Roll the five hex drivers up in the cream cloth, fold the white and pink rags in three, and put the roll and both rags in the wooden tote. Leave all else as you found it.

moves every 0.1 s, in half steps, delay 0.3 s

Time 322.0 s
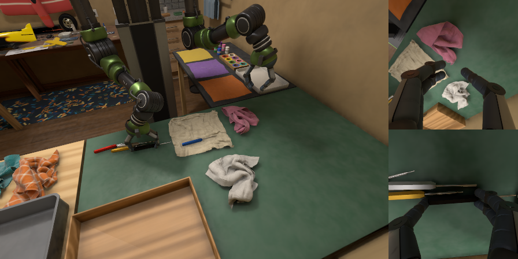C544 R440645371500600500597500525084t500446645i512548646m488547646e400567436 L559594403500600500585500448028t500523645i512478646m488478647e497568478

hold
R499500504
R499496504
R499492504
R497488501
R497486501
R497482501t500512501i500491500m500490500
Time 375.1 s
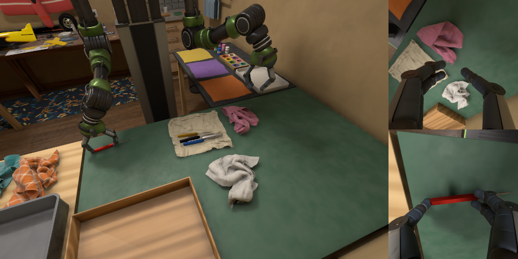C544 R395644371500600500587499549077t500450645i512546646m488542646e386567460 L559594403500600500585500448028t500523645i512478646m488478647e497568478

R499476502500516500500
R499476502500518500500
R500480500500516500500
R500484500500512500500
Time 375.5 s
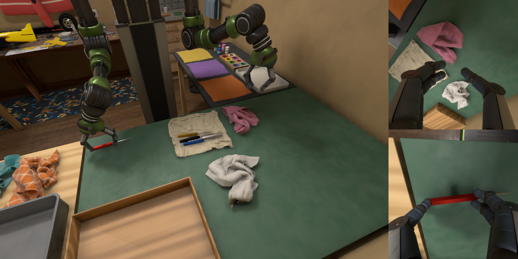C544 R395641372500600500590500543076t500450645i512546646m488541647e386567460 L559594403500600500585500448028t500523645i512478646m488478647e498568478

hold
hold
hold
hold
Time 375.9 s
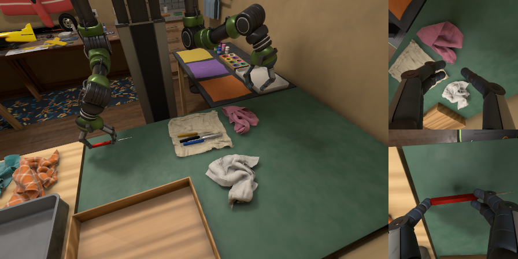C544 R395638372500600500593500536076t500450645i512546646m488541647e386567459 L559594403500600500585500448028t500523645i512478646m488478647e498568478

R504498499500508500500
R511496498500516500500
R521494495500526500500
R528494493500534500500
R532494492500538500500
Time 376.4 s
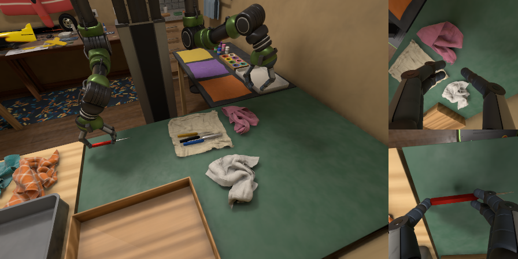C544 R395637371500600500594500533076t500450645i512546646m488541647e386567459 L559594403500600500585500448028t500523645i512478646m488478647e497568478

R535494491500542500500
R535494491500542500500
R536492489500542500500
R533494490494542498500
